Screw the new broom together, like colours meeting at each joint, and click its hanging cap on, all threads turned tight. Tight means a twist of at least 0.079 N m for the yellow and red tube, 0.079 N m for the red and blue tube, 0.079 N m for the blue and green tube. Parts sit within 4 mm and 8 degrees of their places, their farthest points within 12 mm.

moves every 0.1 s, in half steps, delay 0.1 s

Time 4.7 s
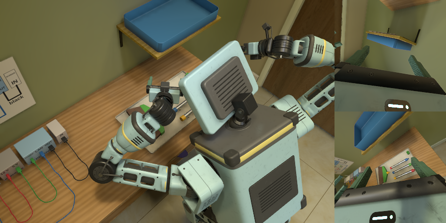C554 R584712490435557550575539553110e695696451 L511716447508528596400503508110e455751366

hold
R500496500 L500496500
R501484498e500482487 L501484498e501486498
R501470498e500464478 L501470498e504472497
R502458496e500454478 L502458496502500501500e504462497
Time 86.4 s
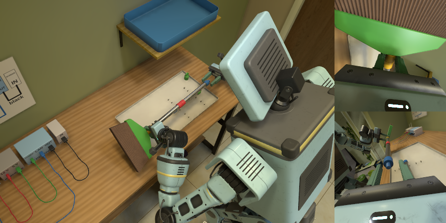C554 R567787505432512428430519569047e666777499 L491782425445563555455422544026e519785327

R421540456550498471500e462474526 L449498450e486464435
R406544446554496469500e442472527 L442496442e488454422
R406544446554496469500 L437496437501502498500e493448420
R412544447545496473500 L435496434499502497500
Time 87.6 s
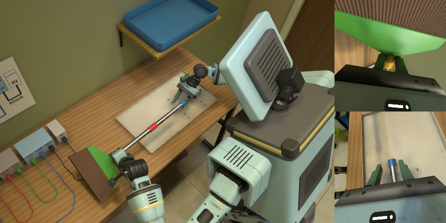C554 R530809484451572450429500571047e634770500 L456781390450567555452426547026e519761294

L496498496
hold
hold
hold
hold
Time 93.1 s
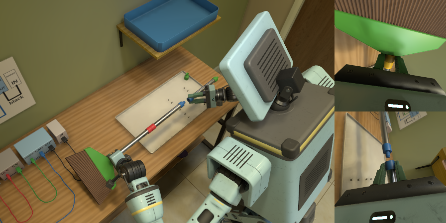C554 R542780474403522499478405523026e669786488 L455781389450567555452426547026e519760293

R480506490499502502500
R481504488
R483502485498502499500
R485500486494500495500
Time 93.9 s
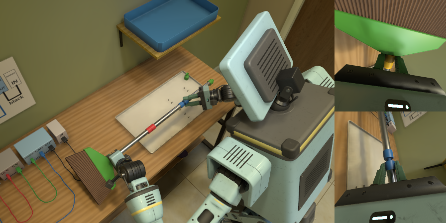C554 R536782470408538494463416540026e656784492 L455781389450567555452426547026e519760293

R504498500462500463500
R509498504478500478500e483476521
R510500507489500490500
R509500509
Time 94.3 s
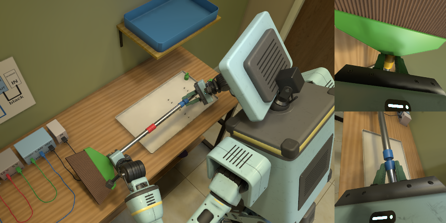C554 R537782470419555483446438556026e651780496 L455781389450567555452426547026e519760293

hold
R505498507
hold
hold
R500500500500500500500
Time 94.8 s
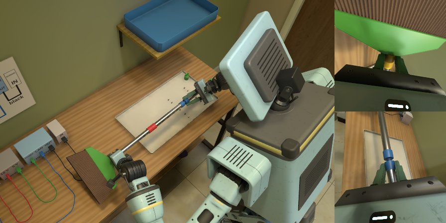C554 R537782470419556482445439557026e652779496 L456781390450567555452426547026e519760293

hold
hold
hold
R500500500
hold
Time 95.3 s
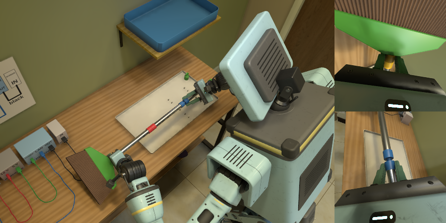C554 R537782470419556482445440558026e651779496 L455781389450567555452426547026e519760293

hold
hold
hold
R500500500
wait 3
R504498502
R506498505
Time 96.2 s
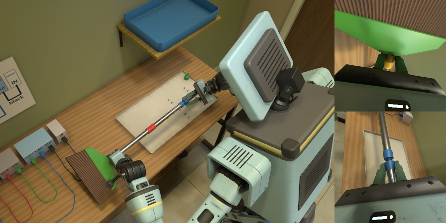C554 R537782470419556482445439558026e651780496 L455781389450567555452426547026e519760293

R507498508500500500510
R504498506500500500506
R508498506500500500522
R521500517 L502498501504500497500
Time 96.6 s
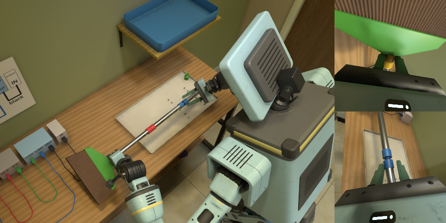C554 R538782471419556482445439558036e652779497 L455781389449567554453426547026e519760293

R540502536500500500521 L502498501504502497500
R559502556
R573502568
R580502573497498501500e600450523
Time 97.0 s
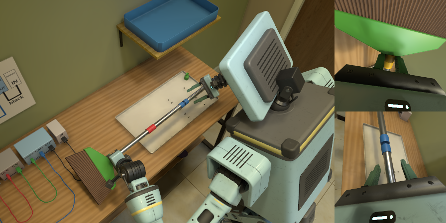C554 R549782482419556483445439557057e667774501 L455781389450567555453426547026e520760293

R578504573496496504500e600444519
R573506573491490509500e592446508
R562508564484484514500e570470495
R542504550479478521500e534514477
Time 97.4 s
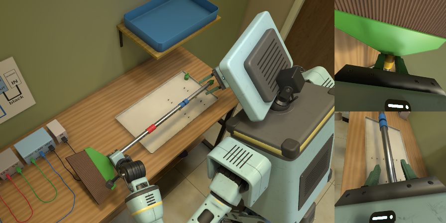C554 R565783497418550473445440558057e686764503 L455781389450567555453426547026e520760293

R527506531476472526500e496558458
R514502516470466534500e462576454
R508500506463458542500
R501496498464460540500
